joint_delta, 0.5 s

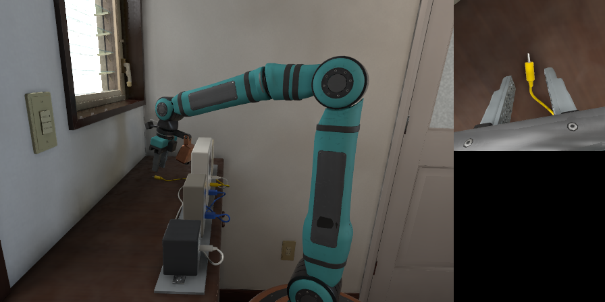R joints -8 -3 110 3 60 167, 655 98 54, 22 9 -97, 35 -94 0, 38. Camera -122 713 390, 58 -77 -27, -79 -61 4

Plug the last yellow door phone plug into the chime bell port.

R497504521497471502489
